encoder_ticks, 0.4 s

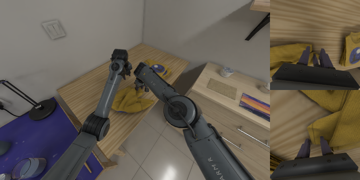R joints 95 -13 -134 25 -54 39 114, 712 -18 18, 20 13 -97, -52 86 0, 36. L joints 62 -11 -9 57 7 -102 -129, 729 84 132, 29 -5 -95, 64 -73 24, 36. Torso joints 250. Base. Head 2 52. Camera 235 3 597, 62 2 -79, 4 -100 0
3128,1901,519,2337,1429,2486,3342,36,2752,1919,1942,2692,2124,891,579,36,250,0,0,2048,2071,2639

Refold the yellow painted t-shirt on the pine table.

3120,1893,505,2322,1438,2498,3347,36,2751,1919,1942,2693,2124,890,579,36,250,0,0,2048,2070,2639
